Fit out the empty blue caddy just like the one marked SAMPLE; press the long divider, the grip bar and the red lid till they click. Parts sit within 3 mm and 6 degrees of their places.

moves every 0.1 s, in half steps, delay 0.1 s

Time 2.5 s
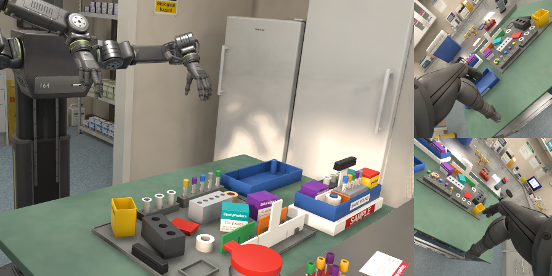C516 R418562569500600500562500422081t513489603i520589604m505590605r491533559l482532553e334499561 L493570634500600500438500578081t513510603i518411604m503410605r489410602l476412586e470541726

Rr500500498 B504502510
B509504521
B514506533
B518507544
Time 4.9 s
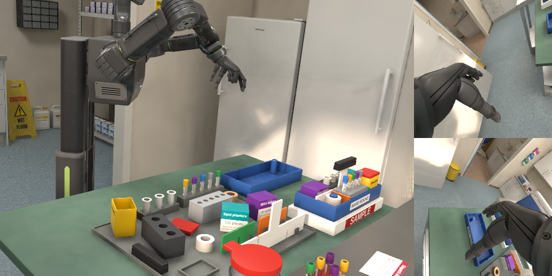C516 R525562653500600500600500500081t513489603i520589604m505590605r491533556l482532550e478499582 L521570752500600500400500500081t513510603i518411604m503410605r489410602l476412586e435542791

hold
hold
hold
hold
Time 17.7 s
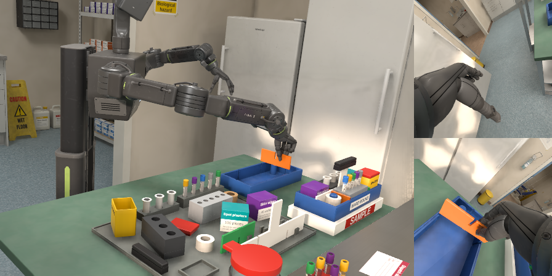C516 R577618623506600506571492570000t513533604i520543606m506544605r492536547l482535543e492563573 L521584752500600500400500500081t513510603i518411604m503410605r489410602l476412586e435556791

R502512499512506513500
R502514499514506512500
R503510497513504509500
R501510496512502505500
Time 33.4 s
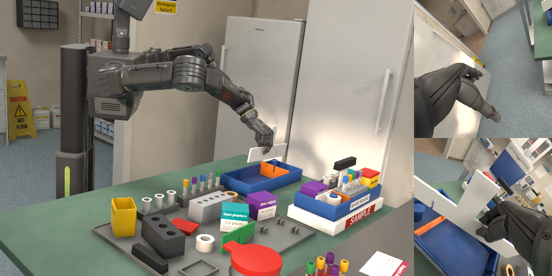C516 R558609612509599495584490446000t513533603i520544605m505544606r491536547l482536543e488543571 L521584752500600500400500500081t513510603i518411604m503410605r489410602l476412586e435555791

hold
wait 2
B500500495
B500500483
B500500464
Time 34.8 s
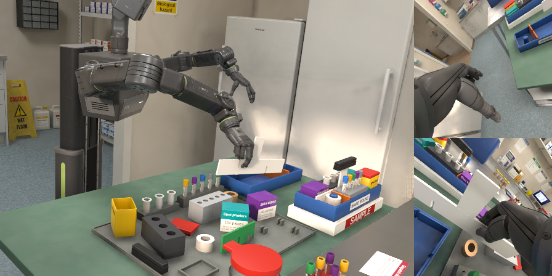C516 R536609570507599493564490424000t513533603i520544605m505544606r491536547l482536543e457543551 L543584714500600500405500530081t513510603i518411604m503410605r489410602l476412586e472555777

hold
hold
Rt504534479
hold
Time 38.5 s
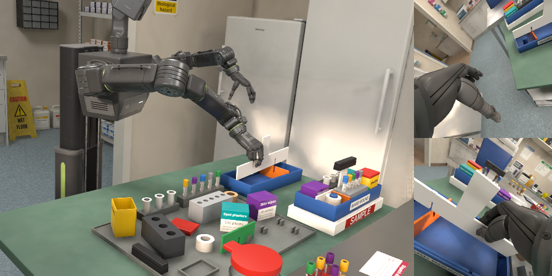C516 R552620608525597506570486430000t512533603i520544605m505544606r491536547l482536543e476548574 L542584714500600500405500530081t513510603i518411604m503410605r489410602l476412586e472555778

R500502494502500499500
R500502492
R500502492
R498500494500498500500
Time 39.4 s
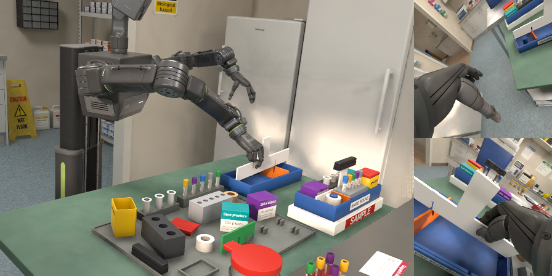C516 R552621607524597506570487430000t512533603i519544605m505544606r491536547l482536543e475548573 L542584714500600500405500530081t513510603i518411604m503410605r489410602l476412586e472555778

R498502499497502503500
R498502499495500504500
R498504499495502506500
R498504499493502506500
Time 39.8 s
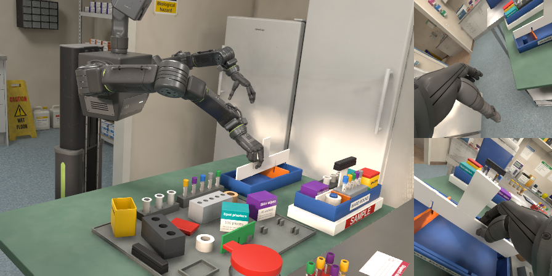C516 R553621607523597504570486430000t512533603i519544605m505544606r491536547l482536543e476549574 L542584714500600500405500530081t513510603i518411604m503410605r489410602l476412586e472555778

R499504498
R498504499495502504500
R496502499497500503500
R494502500498498501500
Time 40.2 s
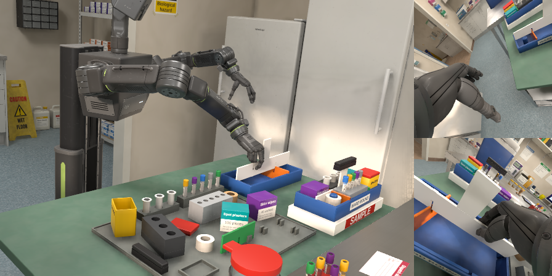C516 R553622607521598501570486430000t512533603i520544605m505544606r491536547l482536543e477549576 L542584714500600500405500530081t513510603i518411604m503410605r489410602l476412586e472555778

R494500500498496501500
R494500500500494500500
R495502497499498502500e501514498
R499504496499502502500e501522498
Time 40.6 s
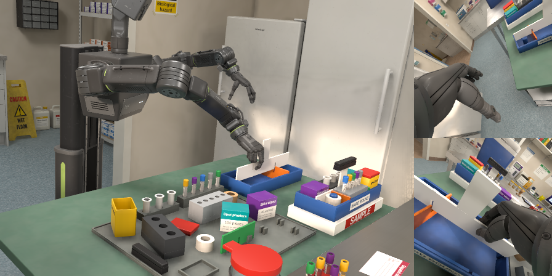C516 R553622607520598500571486431000t513533603i520544605m505544606r491536547l482536543e477549576 L542584714500600500405500530081t513510603i518411604m503410605r489410602l476412586e472555778

hold
R499504498500502500500
hold
hold
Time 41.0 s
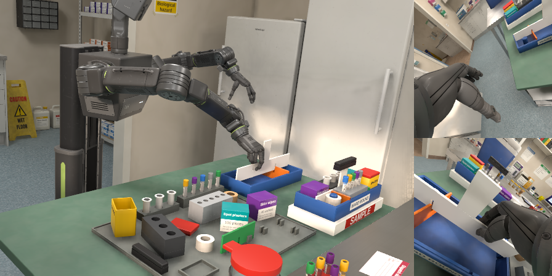C516 R553623607519598499570486430000t513533603i520544605m505544606r491536547l482536543e477551576 L542584714500600500405500530081t513510603i518411604m503410605r489410602l476412586e472555778

hold
hold
R496510499t505537475i494477486m497478484
R495522497i494476486
R495532497t506538474
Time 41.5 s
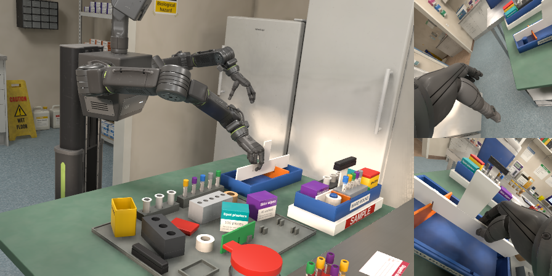C516 R553624607519598500570486430000t513533603i520544605m505544606r491536547l482536543e477552576 L542584714500600500405500530081t513510603i518411604m503410605r489410602l476412586e472555778

R497536497
R498530499
R498526499
R496520499
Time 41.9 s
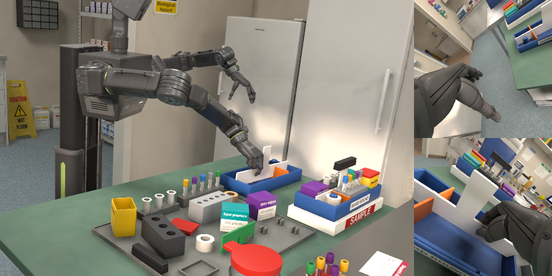C516 R553629607519598500570486430000t513533603i520544605m506543605r491536547l482536543e478556577 L542584714500600500405500530081t513510603i518411604m503410605r489410602l476412586e472555778

R498520499
R498520499
R498522499
R498526499e505516509
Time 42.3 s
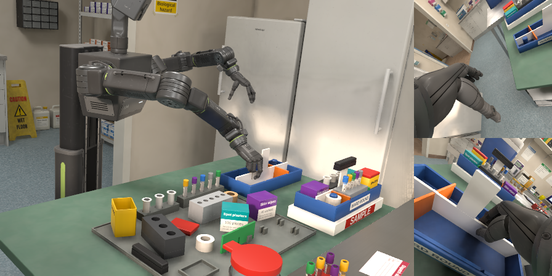C516 R553631607519598500570486430000t513533603i520544605m506543605r491536547l482536543e478557577 L542584714500600500405500530081t513510603i518411604m503410605r489410602l476412586e472555778

R498530499e505516509
Rt507539473i494478487e505514509
R498528499
hold
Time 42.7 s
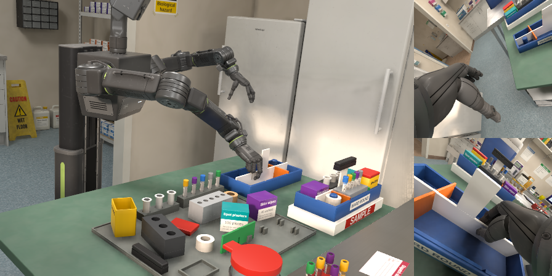C516 R553632607520598499570485430000t513533603i520544605m506544605r491536547l482536543e478558577 L542584715500600500405500530081t513510603i518411604m503410605r489410602l476412586e472555777

hold
R499512498
R499498498t504531482i495482491m498483489
R499494498t501512496i498494498m499494497
R499492498t500499500i500501500m500501500
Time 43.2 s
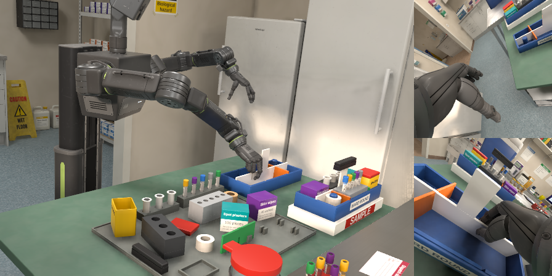C516 R553632607519598500570486430000t513533603i520544606m505544605r491536547l482536543e478557577 L542584714500600500405500530081t513510603i518411604m503410605r489410602l476412586e472555777

R498492499i500501500
Rt500499500i500502500m500502500
Rt500499500i500502500m500502500
R498492499t501496499i500507499m500507499r500499501l500499501
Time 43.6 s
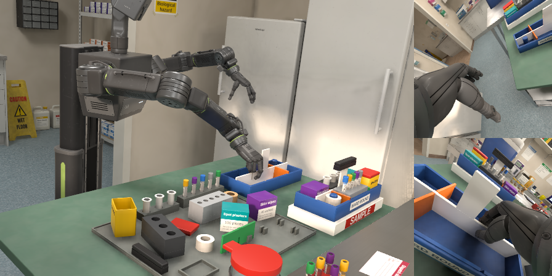C516 R553631607519598500570486430004t513529604i520546606m505546606r491536547l482536543e478557577 L542584714500600500405500530081t513510603i518411604m503410605r489410602l476412586e472555778

R498470499t500493500i500507500m500507500r500498503l500500502
R496446495t500497500i500503500m500503500r500499505l500498504e494464493
R491420476t500494501i500506500m500506500l501497503e482444476
R485410450501500502500t500497501r500500502l501499504
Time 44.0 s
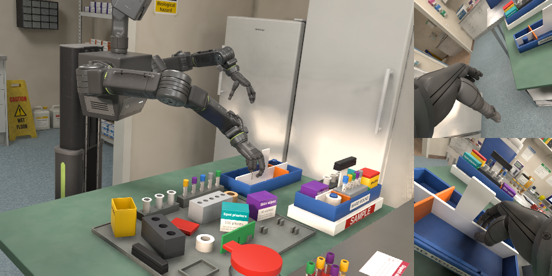C516 R553628607519598500570486430015t513525604i520552606m506552605r491534550l481535545e477555576 L542584714500600500405500530081t513510603i518411604m503410605r489410602l476412586e472555778

R476424413499500502500i500504500m500504500r500500502l501500503
R472450385499500504500
R468476366497500505500r500500502e440480418
R466492358r500500502l500500501e436488419
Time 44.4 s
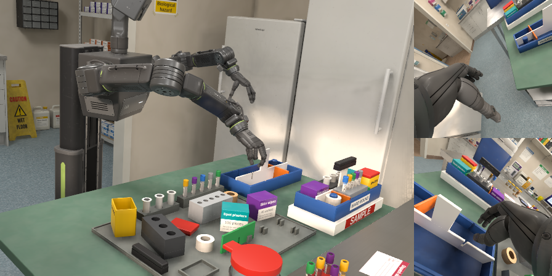C516 R550616597518598499571486431023t513521605i520557605m506557605r492534553l482533549e472547568 L542584714500600500405500530081t513510603i518411604m503410605r489410602l476412586e472555778

R465498356497500505500e436492425
R463502356497500505500e433498428
R463502356497500505500r500500501e431516429
R463502356497500505500e427522432
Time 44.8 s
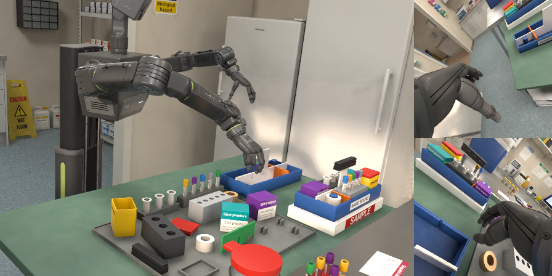C516 R546615575516599498571488431023t513521605i520557605m506557605r492534555l482533550e462545555 L542584714500600500405500530081t513510603i518411604m503410605r489410602l476412586e471555778

R463504355
R463504355497500505500
R463504355
R463504356497498505500
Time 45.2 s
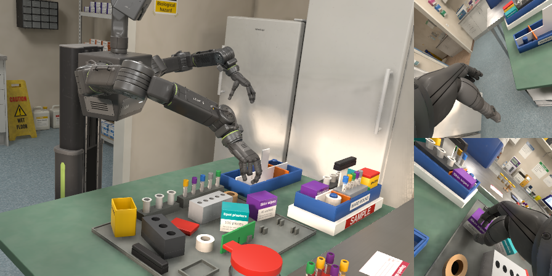C516 R541616553513599497572489431023t513521605i520557605m506557605r492534555l482533550e451548545 L542584714500600500405500530081t513510603i518411604m503410605r489410602l476412586e471555778

R463504356497498505500
R463504356
R465502354497500505500
R465502356
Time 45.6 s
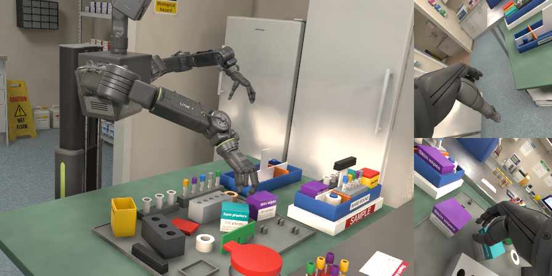C516 R536617531510599496573490432023t513521605i520557605m506557605r492534555l482533550e442551540 L542584714500600500405500530081t513510603i518411604m503410605r489410602l476412586e471555778

R466502358497500503500
R466502364497500503500
R467500374495500504500
R471500390
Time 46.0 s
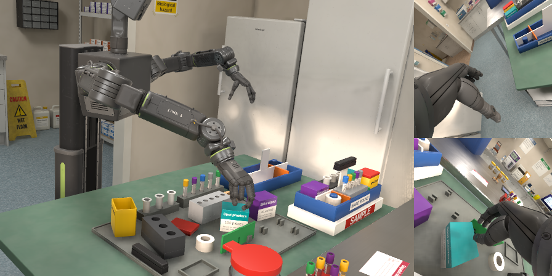C516 R531617510508600496573491432023t513521605i520557605m506557605r492534555l482533550e438554537 L542584714500600500405500530081t513510603i518411604m503410605r489410602l476412586e471555778

R477500409
R481500429
R486500454498500501500
hold
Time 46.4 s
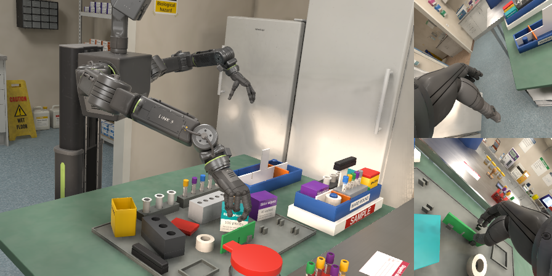C516 R527618493507600494573491432023t513521605i520557605m506557605r492534555l482533550e438558537 L542584714500600500405500530081t513510603i518411604m503410605r489410602l476412586e472555778

R495498491
hold
hold
hold
hold
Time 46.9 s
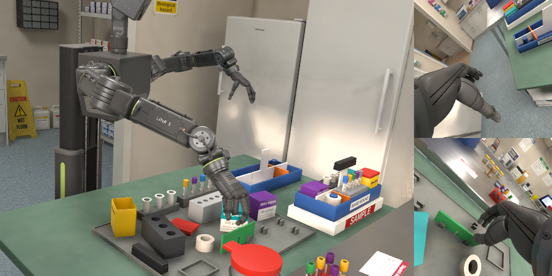C516 R526618491506600494573491432023t513521605i520557605m506557605r492534555l482533550e438558537 L542584714500600500405500530081t513510603i518411604m503410605r489410602l476412586e472555778

hold
R499498502
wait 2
R497520505
R498542507e510512505
R498558507499502498500e516522506
R497560505t500504500i500497500m500497500e519522507
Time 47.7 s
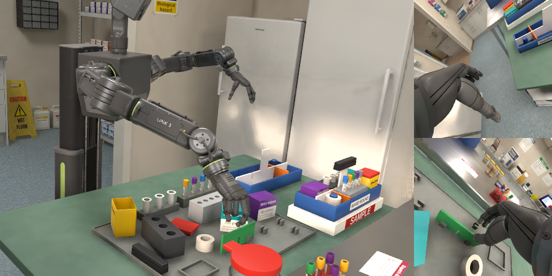C516 R527620491506600494573491432023t513521605i520557605m506557605r492534555l482533550e439559537 L542584714500600500405500530081t513510603i518411604m503410605r489410602l476412586e472555778

R497552503t500506500i500495500m500495500
R497540503t500506500i500494500m500495500
R498524501t500506500i500494500m500495500
Rt500506500i500494500m500495500
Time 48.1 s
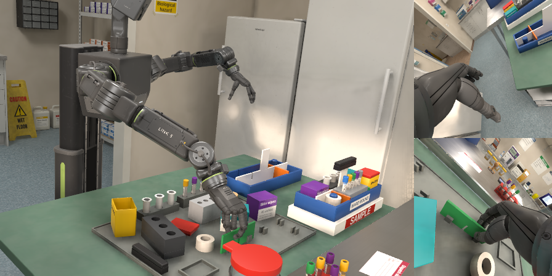C516 R527628492507600494572490432013t513526605i520552606m506552605r492534555l482533550e441562538 L542584714500600500405500530081t513510603i518411604m503410605r489410602l476412586e472555778

Rt500506500i500494500m500495500
Rt500506500i500494500m500495500
Rt500502500i500497500m500495500
Rt500509497i499495498m499497498
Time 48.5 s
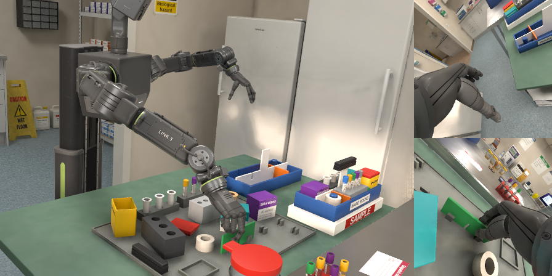C516 R527630491507600493572490432003t513532605i521546606m506547606r492534555l482533550e441563539 L542584714500600500405500530081t513510603i518411604m503410605r489410602l476412586e472555778

Rt503524489i497488495m499491495r500500498l500500498
Rt505536479i495483491m498485490
Rt506538476i494480490m498483489r500500497l501500498
Ri493479489m498482489l501500498
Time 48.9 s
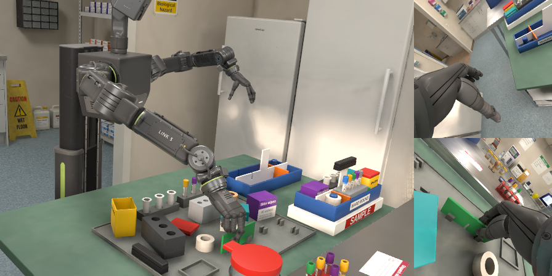C516 R527630491507600493572490432000t513534605i521545606m506546605r492534554l482533549e441563539 L542584714500600500405500530081t513510603i518411604m503410605r489410602l476412586e472555778

Rr500500498
Rr500500498l500500498
R499492502r500500498l500500498
R499470502
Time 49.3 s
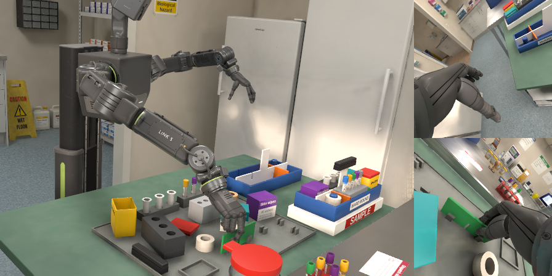C516 R527630491507600493572490432000t513534605i521545606m505546605r492534551l482533547e441563539 L542584714500600500405500530081t513510603i518411604m503410605r489410602l476412586e472555778

R497438503500498500500r500500498l500500498
R498402509500496500500
R502380520500492500500
R509382550500480500500r500501498l500501499e472448490
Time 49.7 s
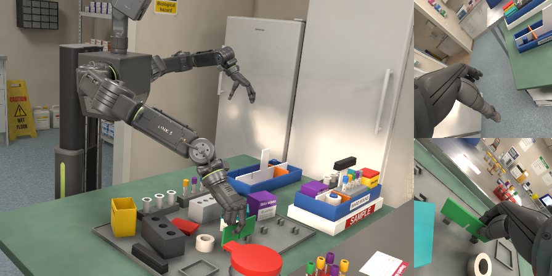C516 R527623492507600493573490432000t513534605i521545606m505546605r492534549l482533544e439560538 L542584714500600500405500530081t513510603i518411604m503410605r489410602l476412586e472555778

R518400580500468500500e475452493
R523434606501456502500e478464496
R528464621501450502500
R530488629501448502500
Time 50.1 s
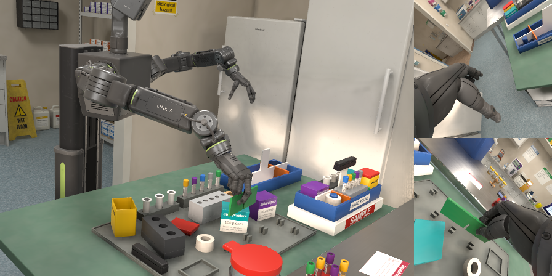C516 R529607501508600494581490442000t513534604i521545606m505546605r492535548l482534543e435552536 L542584714500600500405500530081t513510603i518411604m503410605r489410602l476412586e472555778

R531498633500446500500
R531502633502446499500
R529504633502446499500e519500507
R530506635502446501500e526498511
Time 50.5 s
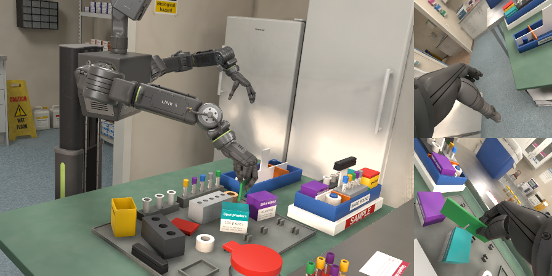C516 R534606520509600496594491467000t513534604i521545606m505546605r492535547l482534543e434551536 L542584714500600500405500530081t513510603i518411604m503410605r489410602l476412586e472555778

R530506635501446502500e531500514
R532506634501446502500e541504517
R531506633502446499500e543508518
R531504633502446499500e546510522
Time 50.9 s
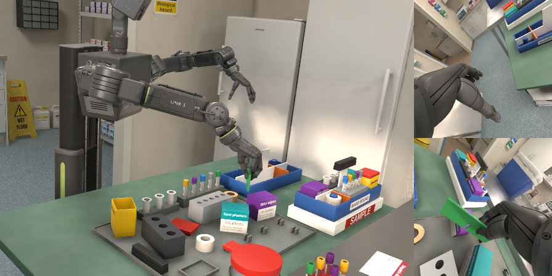C516 R539607543508600499600492498000t513534604i521545606m505546605r492535547l482534543e440551538 L542584714500600500405500530081t513510603i518411604m503410605r489410602l476412586e472555778

R531504633502444499500i493478488r500501499l500501499e552510526
R531502633500446500500
R531502631500446500500
R531504631500446500500
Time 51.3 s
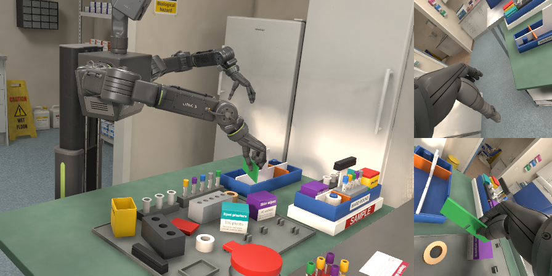C516 R544607561508600501597492523000t512534605i521545606m505546605r492535547l482535542e446552541 L542584714500600500405500530081t513510603i518411604m503410605r489410602l476412586e472555778

R531504631502446499500
R530506629502446499500
R530508627502448499500e569528557
R526516615500452500500
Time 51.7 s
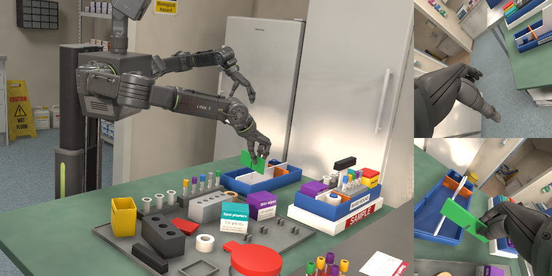C516 R549608581507600503587492549000t512534605i521545606m505546605r492535547l482535542e455556547 L542584714500600500405500530081t513510603i518411604m503410605r489410602l476412586e472555778

R522524600500460500500
R513538571500472500500
R507544544502484499500
R501536518502492499500
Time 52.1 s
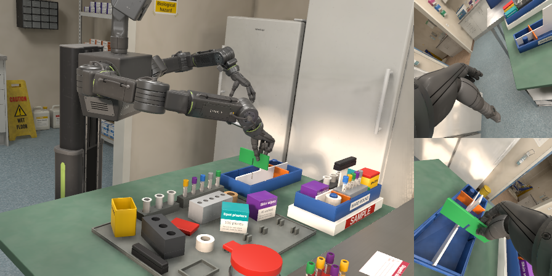C516 R553612597506600505573493568000t512534605i521545606m505546605r492535547l482535542e464560556 L542584714500600500405500530081t513510603i518411604m503410605r489410602l476412586e472556778

hold
R498508501
hold
hold
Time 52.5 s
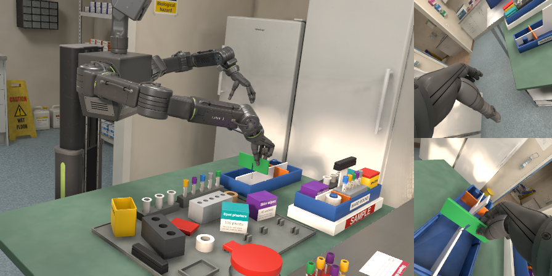C516 R553616600506600506571492570000t512534605i521545606m505546605r492535547l482535542e466563557 L542584714500600500405500530081t513510603i518411604m503410605r489410602l476412586e471556778

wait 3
R497498497
hold
hold
R495498497
hold
hold
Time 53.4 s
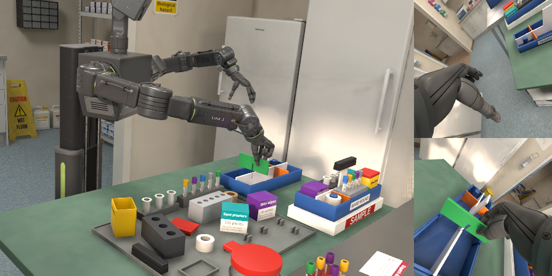C516 R553617600506600506571492570000t512534605i521545606m505546605r492535547l482535542e466564557 L542584714500600500405500530081t513510603i518411604m503410605r489410602l476412586e471556778

R498498499
Rt507536477i493477487r499501500
R498502501
R497508503502502501500
R497512503505504503500
R497512503
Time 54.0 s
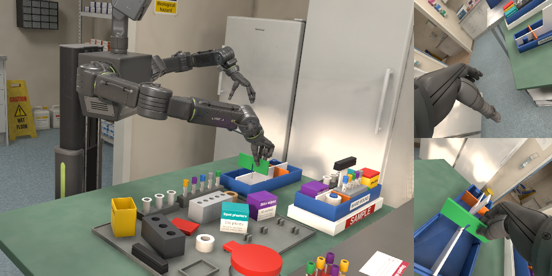C516 R553617600506600506571492570000t513534605i521545606m505546605r491536547l482535542e466564557 L542584714500600500405500530081t513510603i518411604m503410605r489410602l476412586e471556778

R498510501
R499508498
R501504496
R502502493
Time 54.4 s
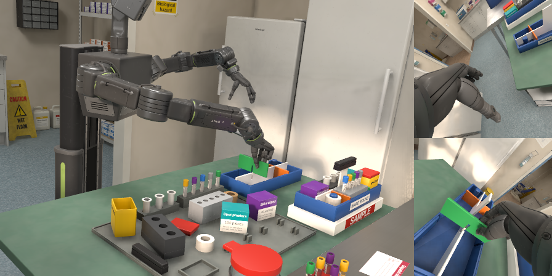C516 R553619600505600508572491569000t513534605i521545606m505546605r491536547l482535542e466565558 L542584714500600500405500530081t513510603i518411604m503410605r489410602l476412586e471556778

R500502494
R499504496503500503500
R498504499506500507500
R498506499509498508500
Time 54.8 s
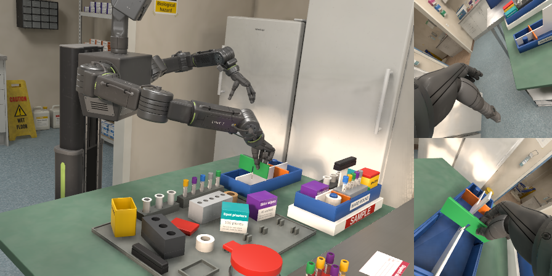C516 R554620600504600508572491569000t513534605i521545606m505546605r491536547l482535542e466566559 L542584714500600500405500530081t513510603i518411604m503410605r489410602l476412586e471556778

R497504497509500508500
R494504495
R494502493504504505500
R492500494
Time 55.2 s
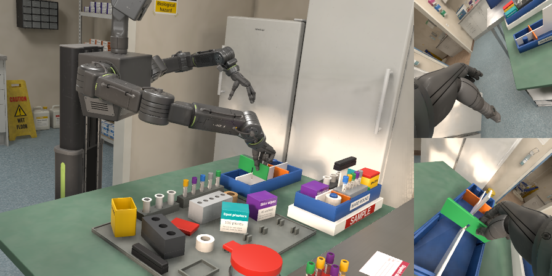C516 R554621599500599512572492568000t513534605i521545606m505546605r491536547l482535542e467568559 L542584714500600500405500530081t513510603i518411604m503410605r489410602l476412586e471556778

R494500495502504501500
R498504499502500501500
R500504500502498501500
hold
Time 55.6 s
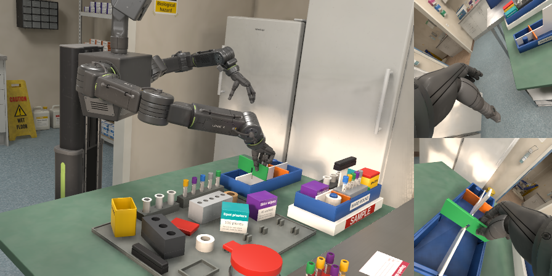C516 R553621599499599513574492567000t513534605i521545606m505546605r491536547l482535542e467568559 L542584714500600500405500530081t513510603i518411604m503410605r489410602l476412586e471556778

hold
hold
hold
R498502499496504495500
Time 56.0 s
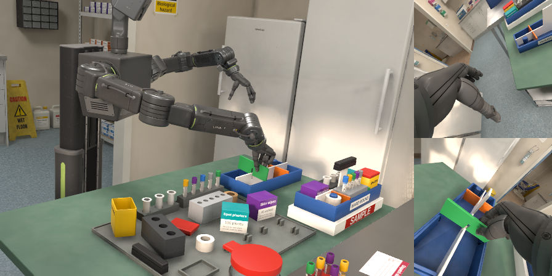C516 R554621599498599514573492568000t513534605i521545606m505546605r491536547l482535542e467569560 L542584714500600500405500530081t513510603i518411604m503410605r489410602l476412586e471556778

R496504499495506489500e492490488
R496504499493506485500
R494502502494504487500
R494502500495500491500
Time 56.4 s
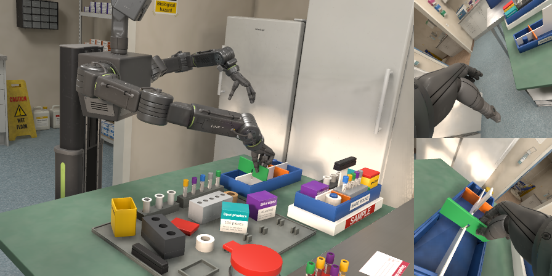C516 R554622599504599511574490566000t512534605i520545606m505546605r491536547l482535542e466567558 L542584714500600500405500530081t513510603i518411604m503410605r489410602l476412586e472556778

R496502499496496495500
R495500497497492497500
R495500497497490497500
R498500499492496502500
